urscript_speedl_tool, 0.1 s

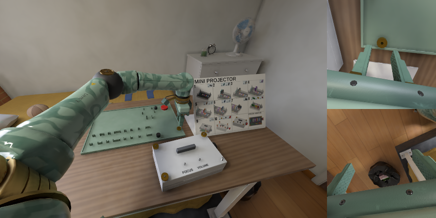R 528 303 -109, 0 100 0, -100 0 3, 110. L 85 409 471, 0 100 0, -11 0 99, 37. Base. Head 36 35. Camera 1284, 0 58 82, 100 0 0

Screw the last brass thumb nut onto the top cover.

speedl(in_tool([0.000, 0.000, 0.000, 0.00, 0.00, 0.00]), a=5) # right
rq_move(0) # right
speedl(in_tool([0.000, 0.000, 0.000, 0.00, 0.00, 0.00]), a=5) # left
rq_move(168) # left
set_base([0.000, 0.000, 0.00])
set_head([0.00, 0.00])
